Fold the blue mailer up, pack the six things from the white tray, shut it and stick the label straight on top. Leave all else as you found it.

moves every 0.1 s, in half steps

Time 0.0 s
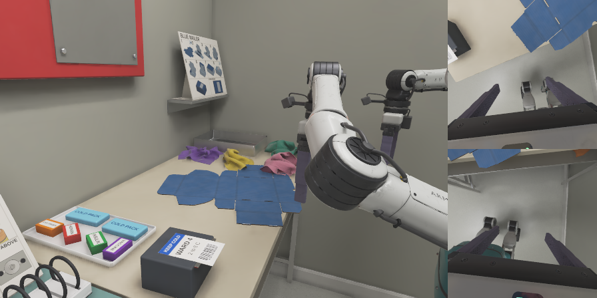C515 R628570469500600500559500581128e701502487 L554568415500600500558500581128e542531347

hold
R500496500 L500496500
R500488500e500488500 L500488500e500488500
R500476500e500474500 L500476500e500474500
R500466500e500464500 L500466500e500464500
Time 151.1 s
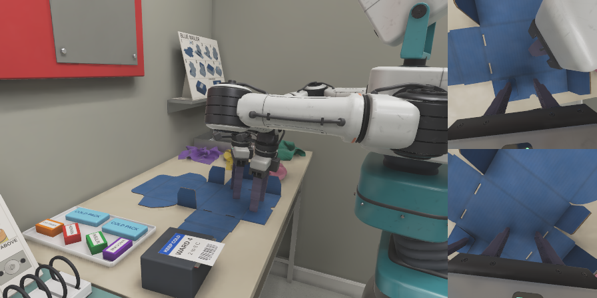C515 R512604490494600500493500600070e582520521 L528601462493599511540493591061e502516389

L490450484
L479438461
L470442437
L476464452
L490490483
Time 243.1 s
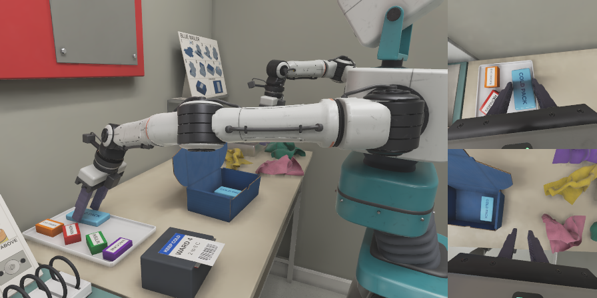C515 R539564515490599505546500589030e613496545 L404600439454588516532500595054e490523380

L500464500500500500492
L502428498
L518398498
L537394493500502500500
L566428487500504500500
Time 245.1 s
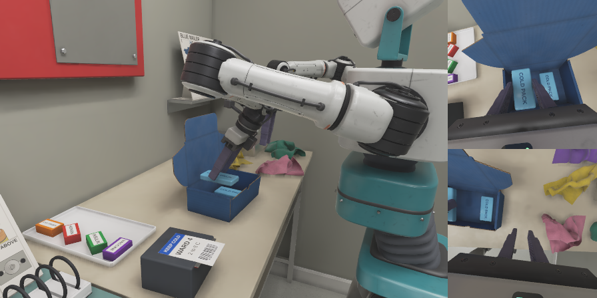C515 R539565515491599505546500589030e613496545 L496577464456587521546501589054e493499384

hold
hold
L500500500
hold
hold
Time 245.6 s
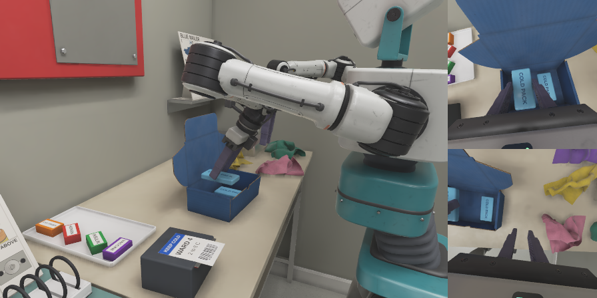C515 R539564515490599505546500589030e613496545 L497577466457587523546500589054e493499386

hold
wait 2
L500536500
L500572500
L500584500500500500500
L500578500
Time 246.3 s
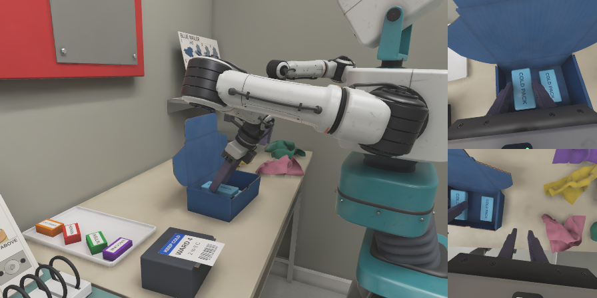C515 R539564515491599505546500589030e613496545 L496590466457587522546500589054e492506388

L500560500
L500538500
L500520498
L500510498500500500514
L502504500500500500512
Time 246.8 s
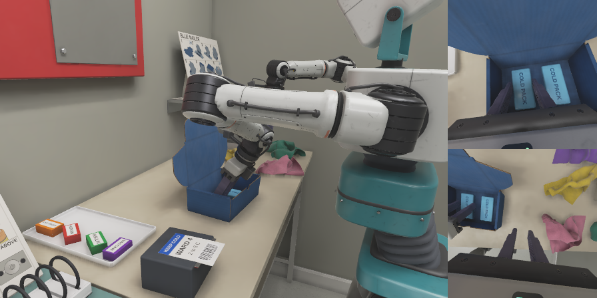C515 R539564515490599505546500589030e613496545 L496600466457587523546500589054e492512390

hold
hold
L498490500
L498442498
L497394492
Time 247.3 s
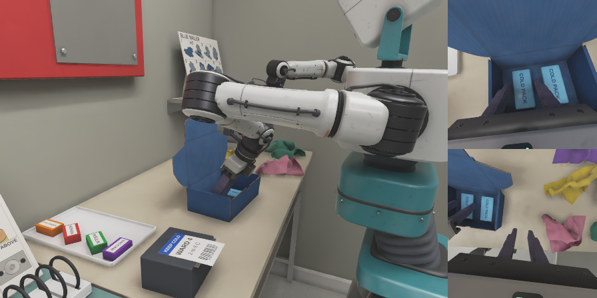C515 R539564515491599505546500589030e613496545 L496595466457587523546500589066e492509389

L485396460
L468424423
L454458397e495474374
L448486382498498498505e503494359
L440498381497498494500e516510355
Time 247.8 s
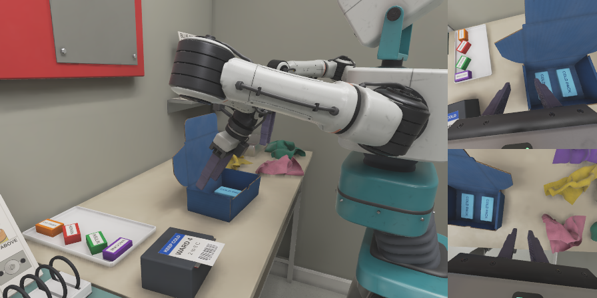C515 R539564515490599505546500589030e613496545 L489577447457587523546499589066e492499360

L429500387493498489500
L415504397490496483500
L406508406487492476500
L398508417484492472497
L397508427484492470500
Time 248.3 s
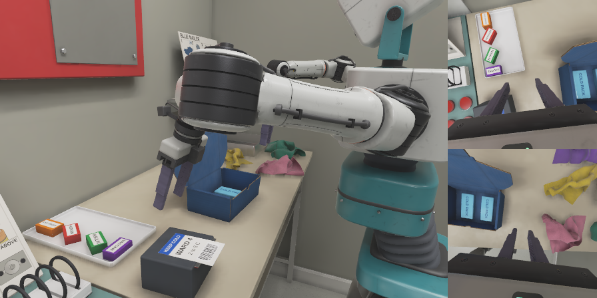C515 R539564515490599505546500589030e613496545 L464578416474596513542499591071e499504335

L400510436484492470507e485498532
L405510442484494472500e478496554
L424520453487494478500
L446536466490496484500
L468530481495498493500
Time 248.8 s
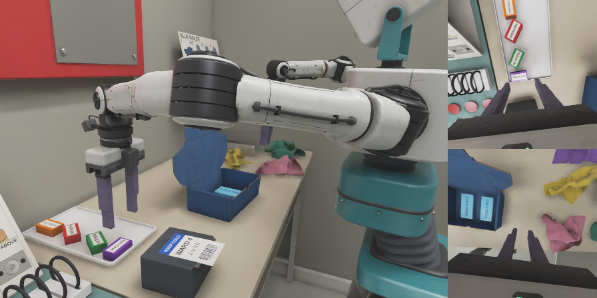C515 R539564515490599505546500589030e613496545 L442583401500600501536499593068e493506346

hold
L498500500
L500500500498500502500
hold
hold
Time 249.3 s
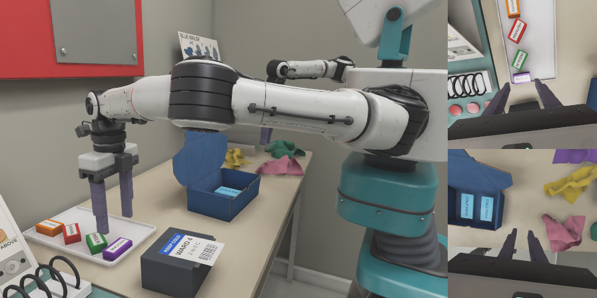C515 R539564515490599505546500589030e613496545 L440585400500600500536500593068e493507348

hold
L500524500
L498548500
L498556500
L500552500
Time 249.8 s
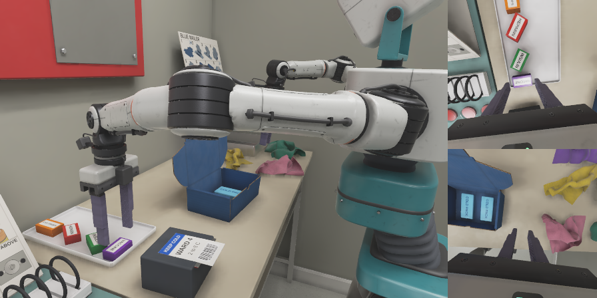C515 R539564515491599505546500589030e613496545 L440593400500600500536500593068e492510349

L500544500
L498534500
L500520500
L500508500500502500486
hold
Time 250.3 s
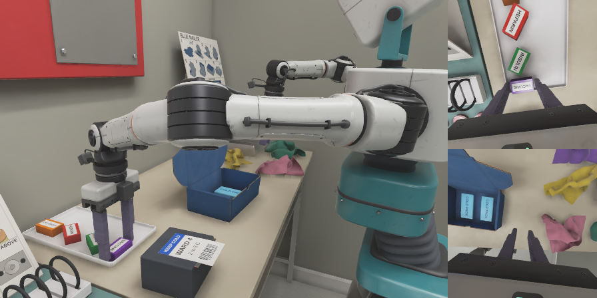C515 R539564515490599505546500589030e613496545 L440601400500600500536500593068e492514350

hold
hold
L500494500500498500492
L500464500
L502430502
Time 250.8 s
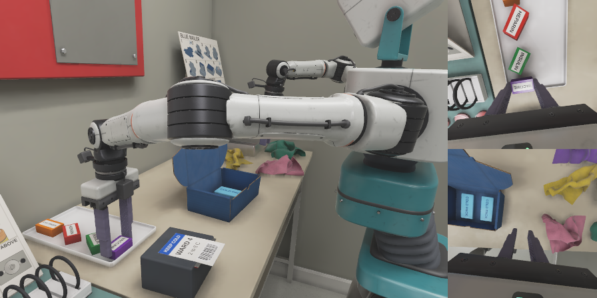C515 R539564515491599505546500589030e613496545 L440600400500600500536500593058e492513349

L513402508500502500504e508454489
L532394519500504500500
L567426542500506500500
L601468560500506498500
L613490572498508498500
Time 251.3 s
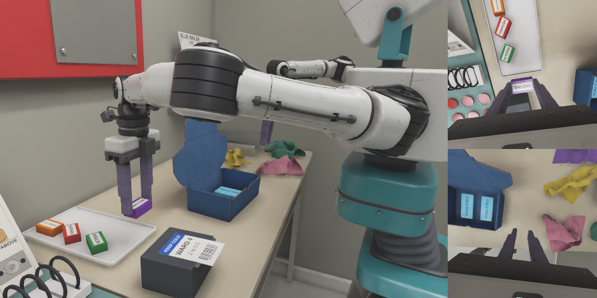C515 R539564515491599505546500589030e613496545 L454577409499600500540500592059e494503346

L614496578500508498500e496482526
L611498588500508498500e491482547
L602500597500506498500e488486569
L588502607500504498500e490486589
L575502617502504498500e496486604
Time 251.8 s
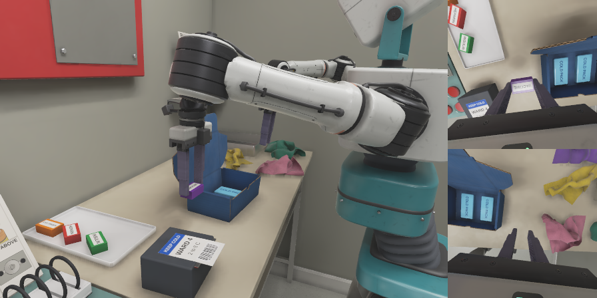C515 R539564515491599505546500589030e613496545 L482576435499600499545501589059e492498361

L564502624
L555502627
L551502628
L549502630
L549502630
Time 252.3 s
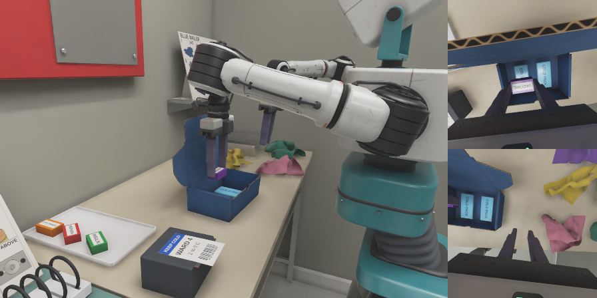C515 R539564515491599505546500589030e613496545 L496577466500600499546500589059e496499396

L546502621e557512615
L528502575
L509500525
hold
hold
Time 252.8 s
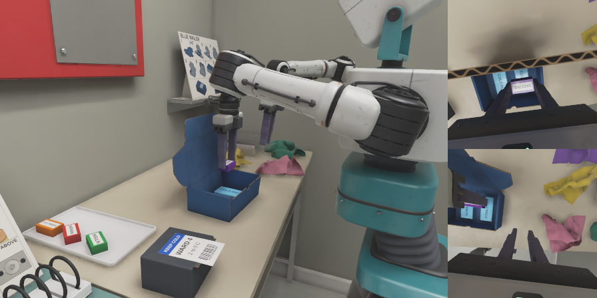C515 R539564515491599505546500589030e613496545 L504577487500600500546500589059e504501412

hold
hold
hold
hold
hold
L498530500
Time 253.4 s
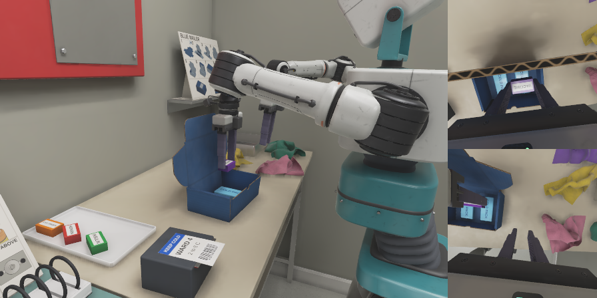C515 R539564515490599505546500589030e613496545 L504578487500600500546500589059e504501412

L498560500
L500572500
L500568500
L500552500
L500534500
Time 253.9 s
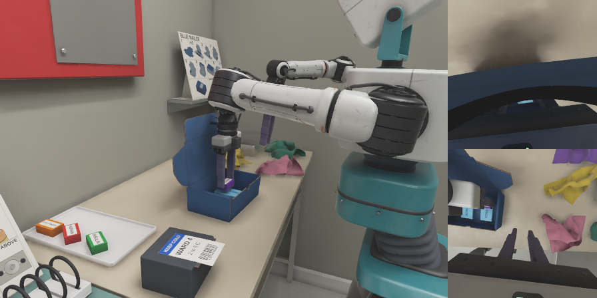C515 R539564515490599505546500589030e613496545 L503595487500600500546500589059e503510413

L500520500
L500510500500500500514
L500504500500500500513
hold
hold
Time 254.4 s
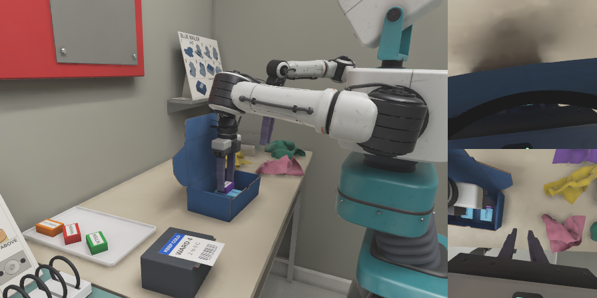C515 R539564515490599505546500589030e613496545 L503597487500600500546500589069e503511414

hold
hold
L500490500
L498444498
L496400487
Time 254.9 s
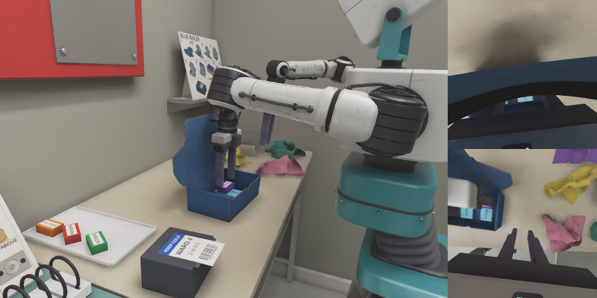C515 R539564515491599505546500589030e613496545 L503592487500600500546500589072e503509413

L481408449
L466444409498500500503e460454410
L455474387e457468389
L452492378e462484382
L453498374498500498500e470494379
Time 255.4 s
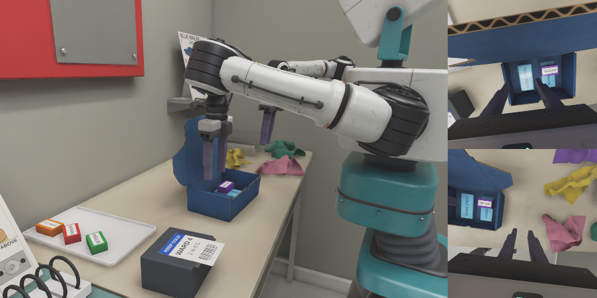C515 R539565515491599505546500589030e613496545 L493577459499600501546500589074e494498388

L450498376498500498503e480498378
L446500378498494500495e490504382
L437502382498488500500e499508391
L424502395498476500500e507506408
L410504407498464500500
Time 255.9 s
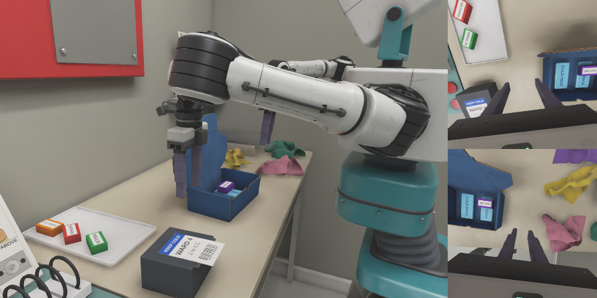C515 R539564515490599505546500589030e613496545 L476577428500600501533499594070e492498357

L393506429498450498500
L382508445498436498500
L377508455498430500500
L376510459498430502500
L380510461498434502500
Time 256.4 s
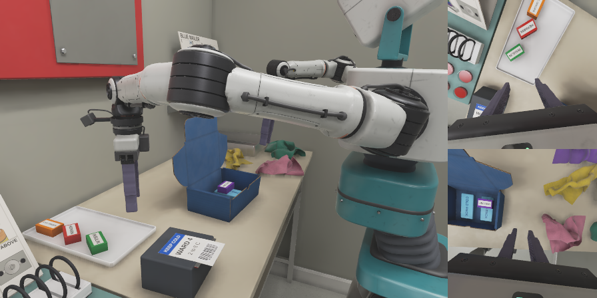C515 R539564515490599505546500589030e613496545 L443579413501600501473500596070e492503355

L386510462498436502500
L409522471499448504500
L436536481499464504500
L465530491499480504500
L488514500
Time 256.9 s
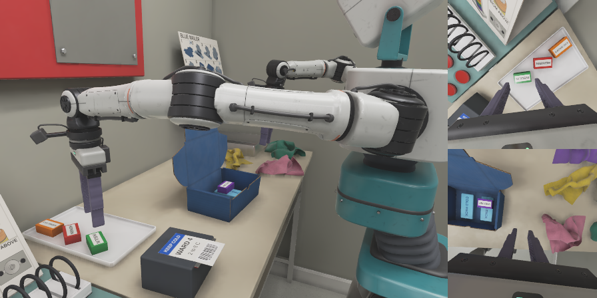C515 R539564515490599505546500589030e613496545 L426585406501600501441500581070e489510367

hold
L500500502
hold
hold
L498524500
L498548500
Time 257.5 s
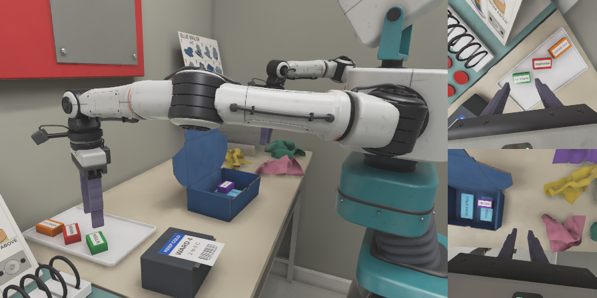C515 R539564515490599505546500589030e613496545 L425587406500600501441499581070e489511367

L500558500
L498554500500502500500
L498542500
L500532502
L500520500
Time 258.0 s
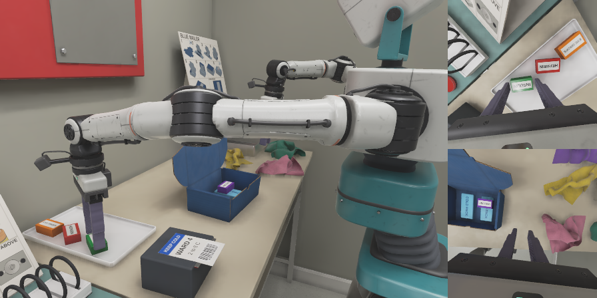C515 R539564515490599505546500589030e613496545 L425600406500600500442500581070e489518370

L500508500500500500484
L500502500
hold
hold
hold
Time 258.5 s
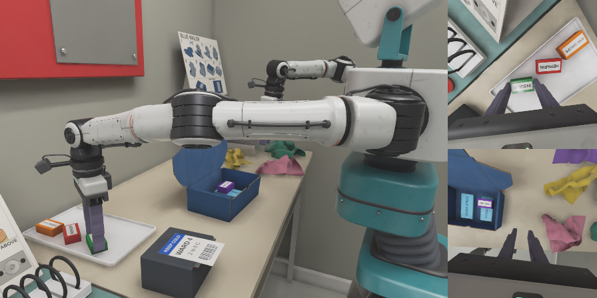C515 R539564515490599505546500589030e613496545 L425601406500600500442500581059e489519370

hold
L500494500
L500466500500500500493
L502432500500500500504e502458488
L510402503500506500500e504438482
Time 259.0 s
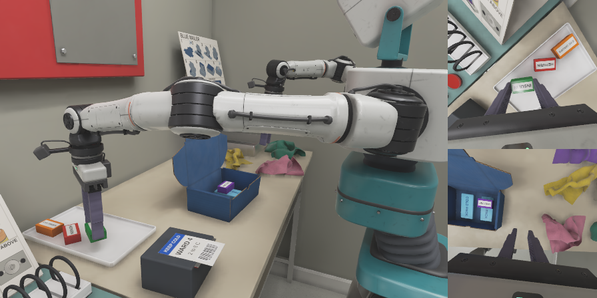C515 R539564515491599505546500589030e613496545 L425591407500600500442500582058e489514368

L525392508500514500500e506438471
L556426516498530498500e509462453
L586470524498544498500e508484441
L603490530500554498500
L618494536500564498500
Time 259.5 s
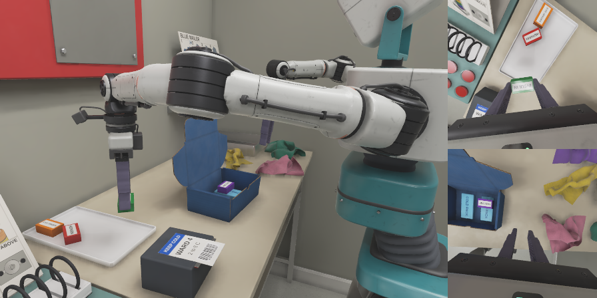C515 R539564515491599505546500589030e613496545 L446577413499600500477500597059e492504355

L630498540500568498500
L634500541500570498500
L629500548499566496500
L621500561499558496500e496486532
L612502578501544496500e492484559
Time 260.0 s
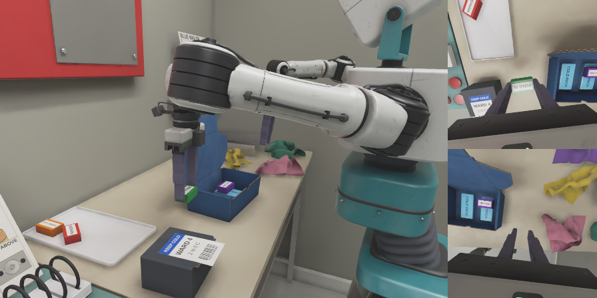C515 R539564515491599505546500589030e613496545 L480576428499600500536500593059e493501352

L598502596500530498500e491488583
L584502608500516498500e494494604
L573502615500506498500e503494613
L568502618e514494621
L566502620502502500500
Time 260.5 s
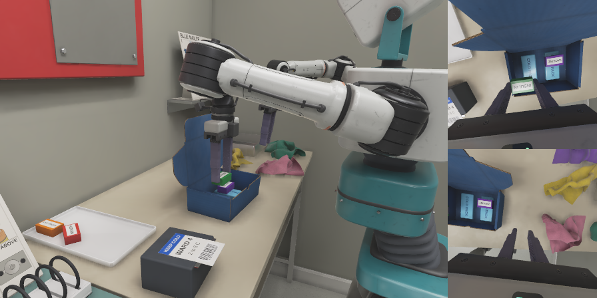C515 R539564515491599505546500589030e613496545 L501577459500600499546501589059e492499382

L564502620
L564502620
L551502598
L526502548
L505500511
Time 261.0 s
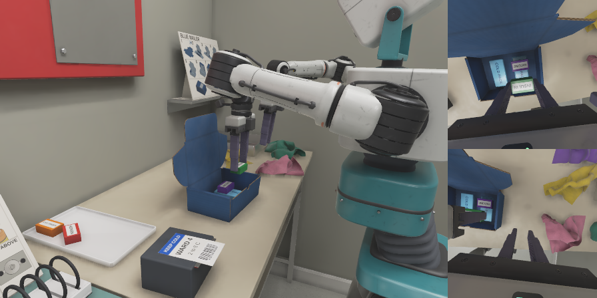C515 R539564515490599505546500589030e613496545 L514577482500600499546501589059e502501409

hold
hold
hold
hold
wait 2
L498530500
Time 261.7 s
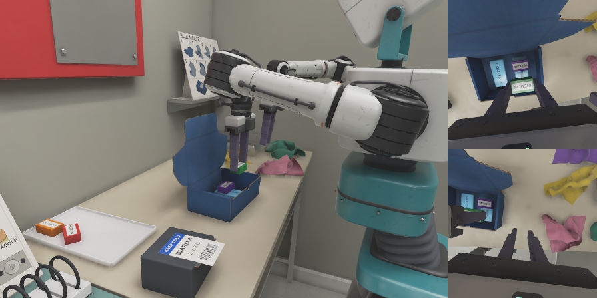C515 R539564515490599505546500589030e613496545 L513577482500600500546500589059e501501408

L498560500
L500572500
L500568500
L500552500
L500534500
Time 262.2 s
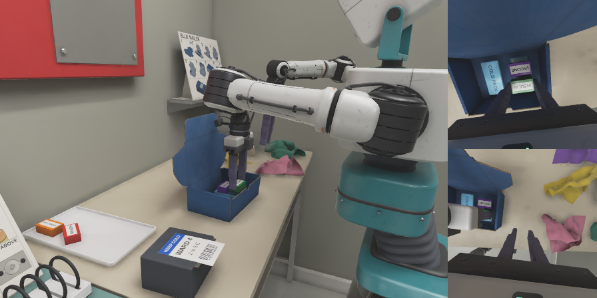C515 R539564515490599505546500589030e613496545 L513594482500600500546500589059e501510410

L500518502
L502510500500500500514
L500506500500500500513
L500502500
hold
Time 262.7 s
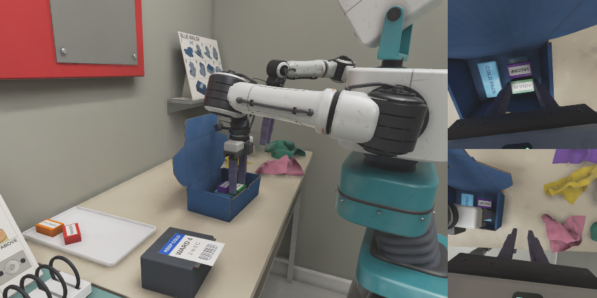C515 R539564515490599505546500589030e613496545 L513597482500600500546500589059e501511410

hold
hold
L500490498e500486498
L499442496
L492398487500500500494
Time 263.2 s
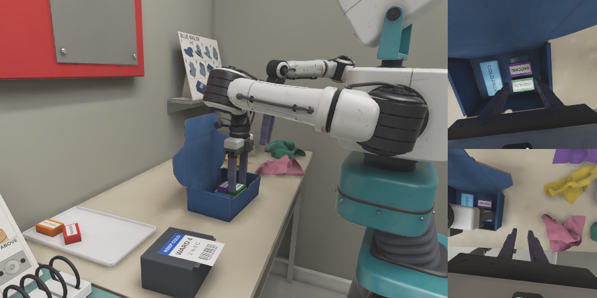C515 R539564515490599505546500589030e613496545 L513595481500600500546500589072e501508409

L472410452
L453446413500500500494
L440474391
L437490384498500498494
L436498382e478494382
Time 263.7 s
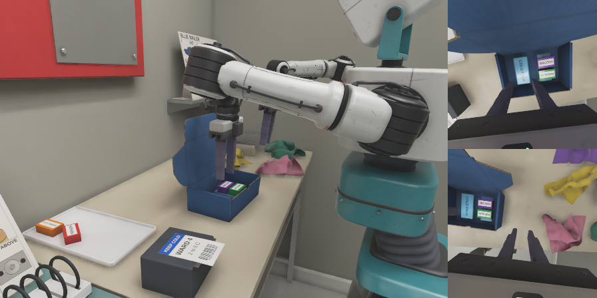C515 R539564515490599505546500589030e613496545 L501577459500600501546499589054e492500384

L434500382498500500495
L425498389499498504500
L413500399501498506497
L396502419503498508500
L381504441504498515500e508510445
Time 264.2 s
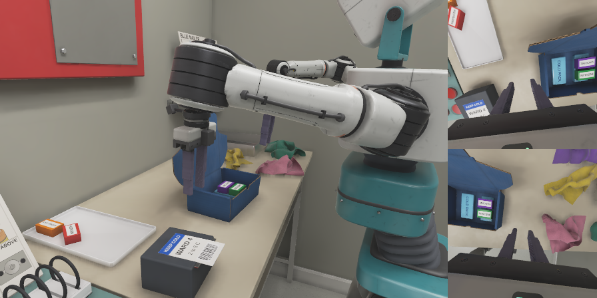C515 R539564515490599505546500589030e613496545 L478576430496600503546499589046e492502354

L370504464507496519500e507504467
L363504483509496521500
L360504493511496524500
L359504499511496526500
L359502501511496526500
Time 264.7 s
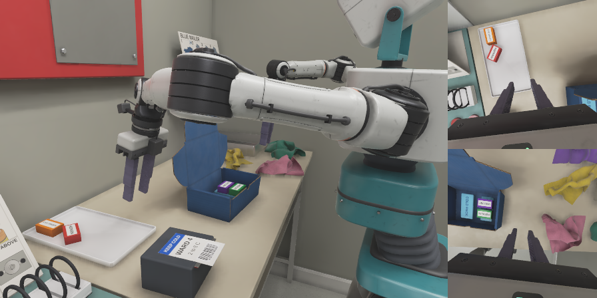C515 R539564515490599505546500589030e613496545 L441578424476597511543500590046e492505351

L359502501511496526500
L359502501512496528500
L361502501512496528500
L361502501513496526500
L368504502513496524500
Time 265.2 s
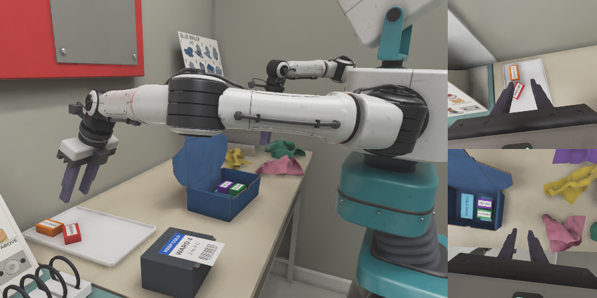C515 R539564515490599505546500589030e613496545 L406578423457588518540500592046e490512361

L399520502509498519500
L435532503506498515500
L467524504
L487508504
hold
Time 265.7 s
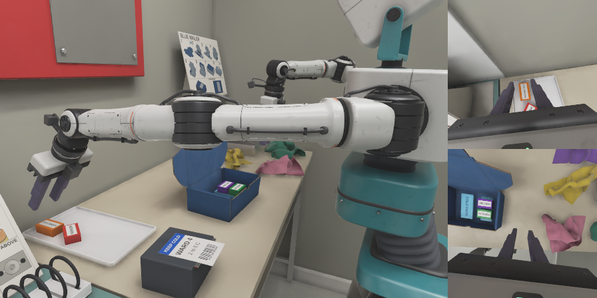C515 R539564515490599505546500589030e613496545 L387583422446581522538500592046e489520372

L499500504500500502500
hold
hold
L500500500
hold
L500504500
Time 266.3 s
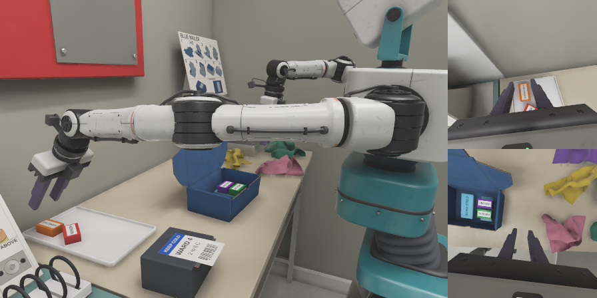C515 R539564515490599505546500589030e613496545 L387583422446581522538500592046e489520372

L502524500
L502546500
L502556500
L502554502
L500544502
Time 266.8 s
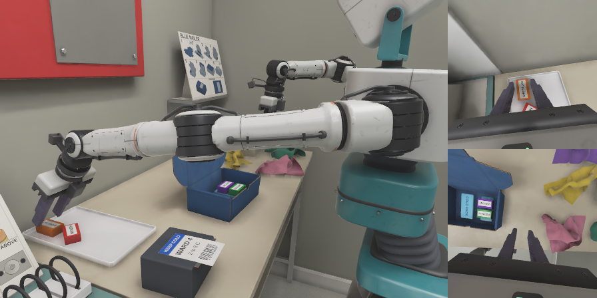C515 R539564515490599505546500589030e613496545 L387595423446581522538500592046e490526374

L500532500
L500520500
L500508500500498500484
hold
L500500500
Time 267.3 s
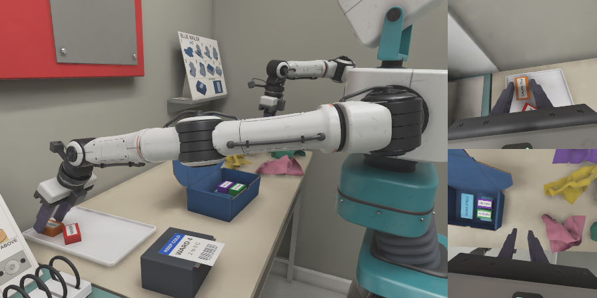C515 R539564515490599505546500589030e613496545 L387599423446581522537500593046e490529377

hold
hold
hold
L500494500
L500464500500500500493
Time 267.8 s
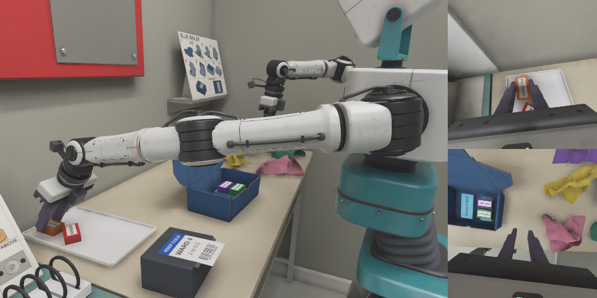C515 R539564515491599505546500589030e613496545 L387598423446581522537500593035e490529377

L502428500
L518400500
Re498500500 L538394501500502500500e498422429
L565430499
L587474500500504498500
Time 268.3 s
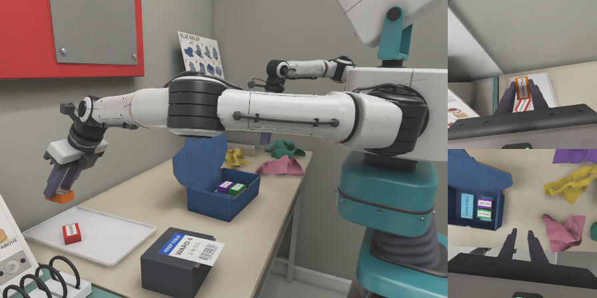C515 R539564515491599505546500589030e613496545 L398576423445580522538500592035e490512361

L599496502
L617500504500504498500
L637502505500504498500
L645502506500504498500
L645502506498504498500
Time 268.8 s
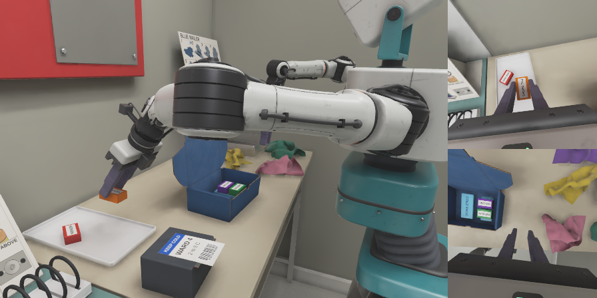C515 R539564515491599505546500589030e613496545 L433576425445580525541500591035e495508340

L643504504499506496500
L643504506
L644504512500504498500e503496494
L640502525500504500500e491488525
L626504554498504498500e472484569
